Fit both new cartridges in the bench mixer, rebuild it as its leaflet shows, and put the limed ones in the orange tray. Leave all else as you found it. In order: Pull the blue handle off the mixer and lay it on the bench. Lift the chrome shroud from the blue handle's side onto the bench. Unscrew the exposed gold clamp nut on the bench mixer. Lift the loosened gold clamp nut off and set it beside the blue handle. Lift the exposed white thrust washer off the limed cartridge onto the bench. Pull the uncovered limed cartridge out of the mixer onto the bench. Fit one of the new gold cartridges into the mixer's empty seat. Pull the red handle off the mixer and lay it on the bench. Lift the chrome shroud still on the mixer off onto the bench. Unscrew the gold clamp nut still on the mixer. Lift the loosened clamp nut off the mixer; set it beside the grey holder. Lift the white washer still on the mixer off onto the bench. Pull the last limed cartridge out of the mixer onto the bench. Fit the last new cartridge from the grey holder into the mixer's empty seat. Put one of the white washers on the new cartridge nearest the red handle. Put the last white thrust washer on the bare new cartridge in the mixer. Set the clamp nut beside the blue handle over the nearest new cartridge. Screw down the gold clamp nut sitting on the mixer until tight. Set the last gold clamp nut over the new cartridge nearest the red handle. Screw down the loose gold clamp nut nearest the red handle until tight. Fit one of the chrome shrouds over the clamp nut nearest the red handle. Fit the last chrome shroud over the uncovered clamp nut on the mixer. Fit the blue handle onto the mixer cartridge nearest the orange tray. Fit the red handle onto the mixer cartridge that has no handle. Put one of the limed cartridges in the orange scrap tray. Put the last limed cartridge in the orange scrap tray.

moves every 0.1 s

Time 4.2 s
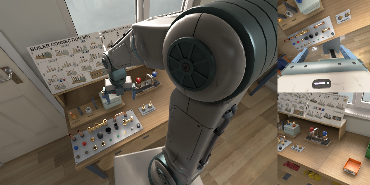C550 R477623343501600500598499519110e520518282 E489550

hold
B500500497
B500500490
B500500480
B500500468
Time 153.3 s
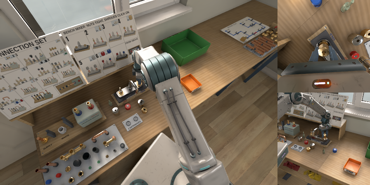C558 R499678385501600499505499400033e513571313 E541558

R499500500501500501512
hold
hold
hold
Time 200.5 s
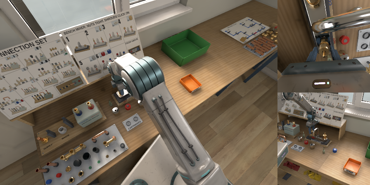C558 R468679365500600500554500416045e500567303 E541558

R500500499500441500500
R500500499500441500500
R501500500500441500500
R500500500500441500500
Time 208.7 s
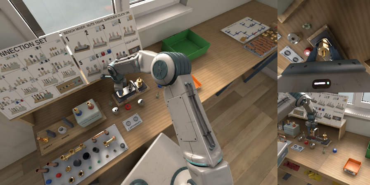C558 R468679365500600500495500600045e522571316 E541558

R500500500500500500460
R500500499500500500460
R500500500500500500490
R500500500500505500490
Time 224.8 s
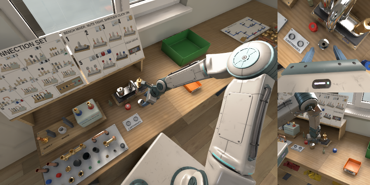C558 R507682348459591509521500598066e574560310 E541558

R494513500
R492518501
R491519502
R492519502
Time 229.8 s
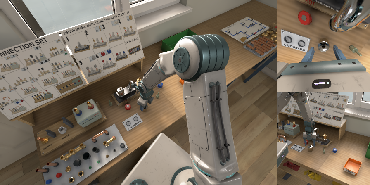C558 R508686341500600500553500585067e532551306 E541558

hold
hold
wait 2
R499510500
R499520500
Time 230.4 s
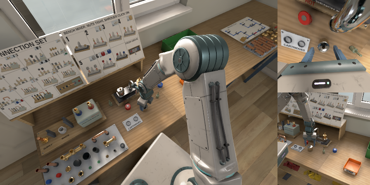C558 R508687342500600500553500585067e532552307 E541558

R499522500
R500517500
R501509499
hold
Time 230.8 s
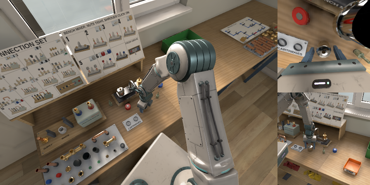C558 R508694341500600500553500585067e530557310 E541558

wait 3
R500500500500500500460
R500500500500500500460
R500500500500500500460
hold
hold
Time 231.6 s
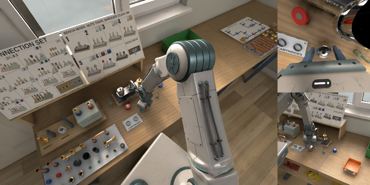C558 R508694341500600500553500585049e530557310 E541558

R500500500500500500460
R500498500500501500490
R500487500500503500490
R500473500500505500490
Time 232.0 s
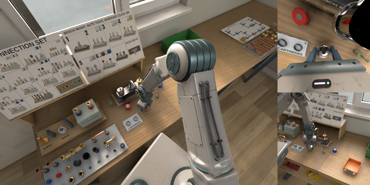C558 R508692341500600500554500584048e530555309 E541558

R500458500500506500500
R500448500500506500500
R499443503500506501500
R499444507500506501500
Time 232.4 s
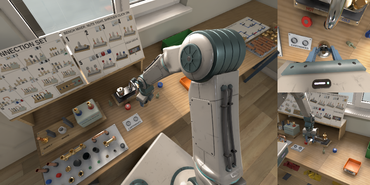C558 R507673342500600500561500579048e535543299 E541558

R497448517499506500500
R494452526499505500500
R492460536500506500500
R492468543500506500500
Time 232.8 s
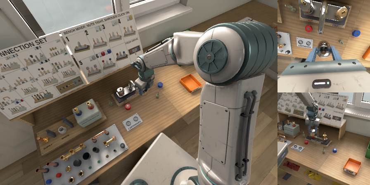C558 R506653352500600500568500574048e538537294 E541558

R491478550500506500500
R490488553500506500500
R489502553501506500500
R489514550501506500500
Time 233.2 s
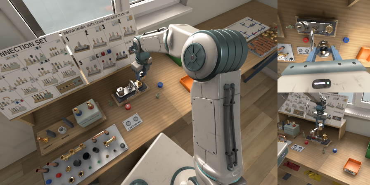C558 R502647372500600499574500567048e535547304 E541558

R492530540501506500500
R495541528501506500500
R498542514501506500500
R500536504501506500500
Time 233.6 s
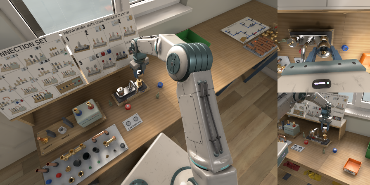C558 R499661385500600500579500561048e531562314 E541558

R500524500500506500500
R500513499500506500500
R500504500
hold
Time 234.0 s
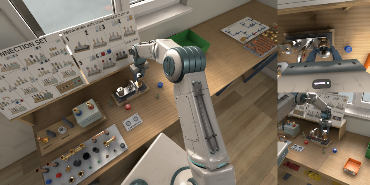C558 R499668385500600500584500555048e530566316 E541558

hold
hold
R501500499
R501502499
R501507499
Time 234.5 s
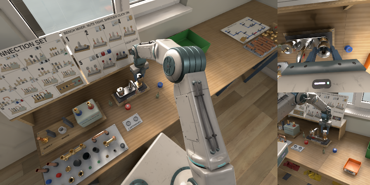C558 R499669385500600500584500555048e530566316 E541558

R500512499
R500515500
R500515500
R500515500
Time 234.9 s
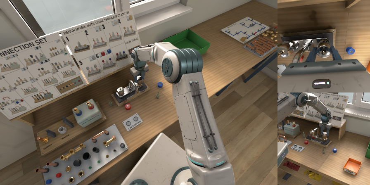C558 R499675385500600500584500555048e530569317 E541558

R500514500
R500513500
R501511499
R501511499
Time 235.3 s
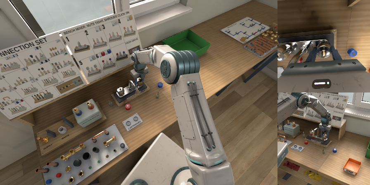C558 R499679385500600500584500555048e529572319 E541558

R501512499
hold
hold
R501508499
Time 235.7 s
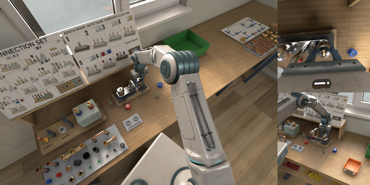C558 R499679386500600500584500554048e529572319 E541558

R501503499
R501500499
R500499499
R500498499
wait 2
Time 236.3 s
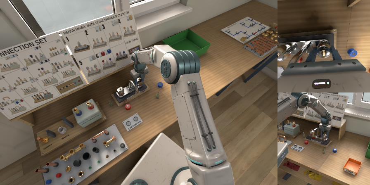C558 R499679385500600500584500554048e529571318 E541558

R501499500500500500519
R501497500
R502483500
R504469500
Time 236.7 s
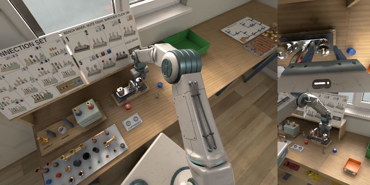C558 R500675385500600500584500554067e530570317 E541558

R514464501
R526472503500500500491
R539489506
R548506507
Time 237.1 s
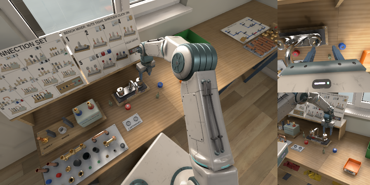C558 R512666387500600501584500554058e536563315 E541558

R551520507
R550528506
R546533506
R542536505
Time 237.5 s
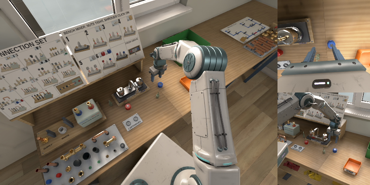C558 R531678389500600500584500554058e546568319 E541558

R532535504
R522531502
R511520501
R504511501
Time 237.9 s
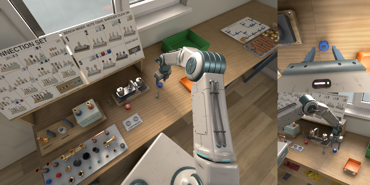C558 R539689390500600500584500554058e551575322 E541558

hold
hold
R500500499
hold
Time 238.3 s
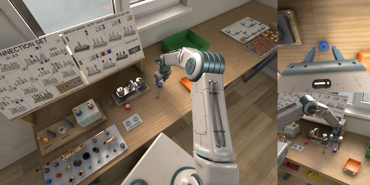C558 R539689390500600500584500555058e551576322 E541558

R500501500
R500509500
R500518499
R500520499
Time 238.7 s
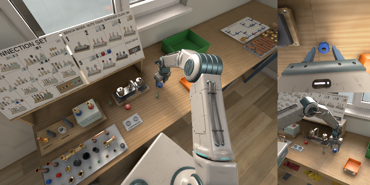C558 R539693390500600500584500554058e551579323 E541558

R500515500
R500508500
hold
hold
hold
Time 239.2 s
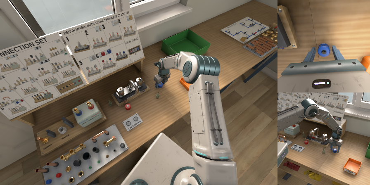C558 R539697390500600500584500555058e551582324 E541558

R500500500499500500460
R500500500499500500460
R500500500500500500460
R500500499500500500490
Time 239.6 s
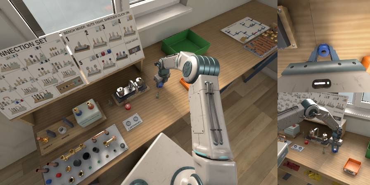C558 R539697390500600500584500554037e551582324 E541558

R500494499500500500490
R498482500500500500490
R492468500
R483457498
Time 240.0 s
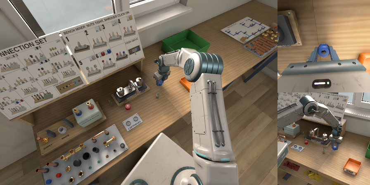C558 R537688390500600500584500554037e550577323 E541558

R474455496
R467457496
R461462495
R458466495
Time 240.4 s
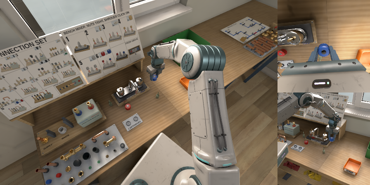C558 R523671388500600500584500554037e544566318 E541558

R454471494
R451476494
R454484494
R462494495
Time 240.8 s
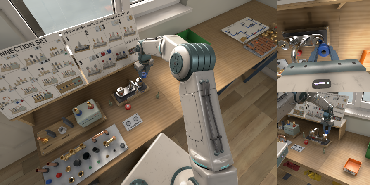C558 R504663386500600500584500554037e534562315 E541558

R475502496
R488505498
R497505500
hold
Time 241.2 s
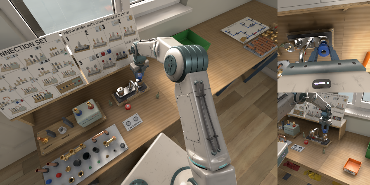C558 R499665385500600500584500554037e530564315 E541558

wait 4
R500500499
hold
R500502499
R500504500
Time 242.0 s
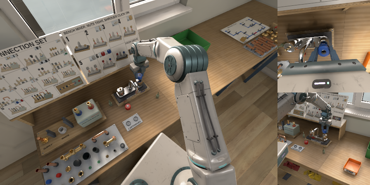C558 R499665385500600500584500554037e530564315 E541558

R500505500
R500505500
R500505499
R500505499
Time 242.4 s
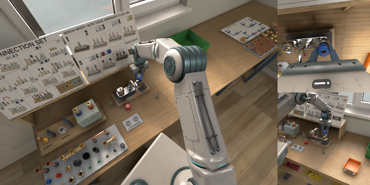C558 R499667385500600500584500554037e530565315 E541558

R500505499
R500505499
R501505499
R501505499
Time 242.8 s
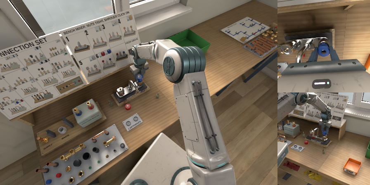C558 R499669385500600500584500554037e530566316 E541558

R501504499
hold
hold
R500500499500500500521
R500497499
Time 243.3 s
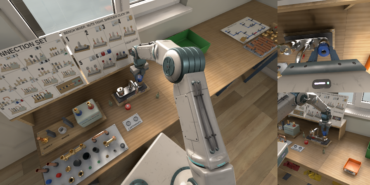C558 R499670385500600500584500554039e530567316 E541558

R500483498
R498467496
R495455489
R491453481
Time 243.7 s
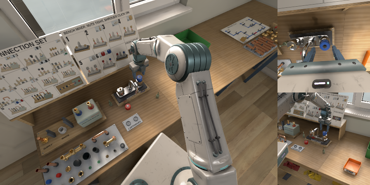C558 R498659383500600500584500554058e530559312 E541558

R486458471
R482468463
R479481456
R477494453
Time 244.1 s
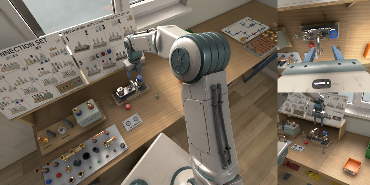C558 R491646369500600501584500555058e529546301 E541558

R477508453
R478520455
R482531461
R485540468
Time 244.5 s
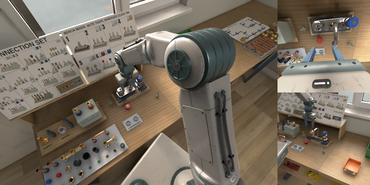C558 R482653351500600501584499555058e524541295 E541558

R490547478
R494552486
R497554494
R500553498
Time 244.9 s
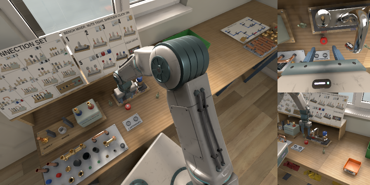C558 R479673344500600500584500555058e517549300 E541558

R500545499
R500534499
R500521500
R501511501
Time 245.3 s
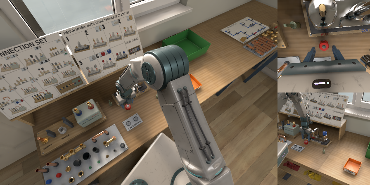C558 R479687344500600500584500555058e513559306 E541558

R500504500
hold
hold
hold
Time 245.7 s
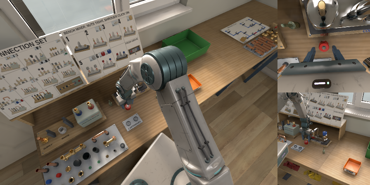C558 R479689344500600500584500555058e513559306 E541558

R501509500
R501518500
R500521500
R499515500
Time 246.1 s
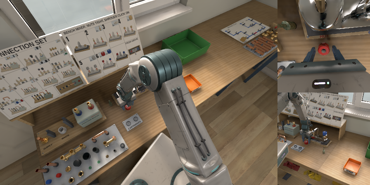C558 R479696344500600500584500555058e512563308 E541558

R500508499
R501503500500501500500
hold
hold
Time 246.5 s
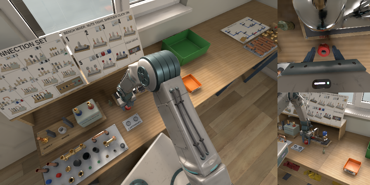C558 R479697344500600500584500554058e511565309 E541558

R500499499500500500460
R500499499500500500460
R500500500500500500460
R500500500500500500490
R500498500500500500490
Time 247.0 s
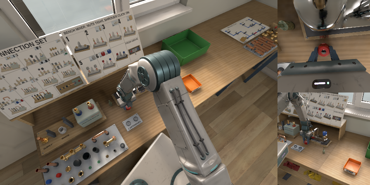C558 R479697344500600500584500554037e511565309 E541558

R500488501500500500490
R499474502
R496460507
R493452511
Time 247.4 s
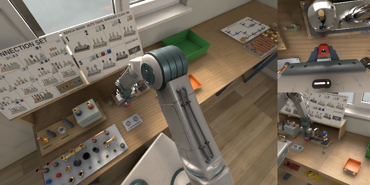C558 R479688345500600500584500554037e513559306 E541558

R490450518
R488452523
R484458529
R481465533
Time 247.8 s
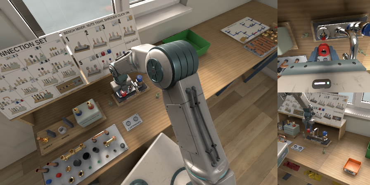C558 R473666356500600500584500554037e516553303 E541558

R483480531
R486494525
R492503514
R496505506
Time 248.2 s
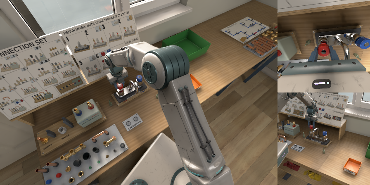C558 R468664364500600500584500554037e514559306 E541558

hold
R500501500
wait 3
R501501499
R501502499
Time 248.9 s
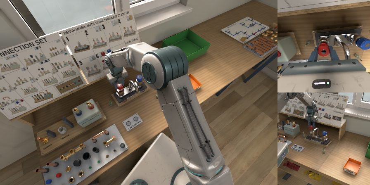C558 R468665365500600500584500554037e514559306 E541558

R501504499
R501505500
R500505500
R500505500
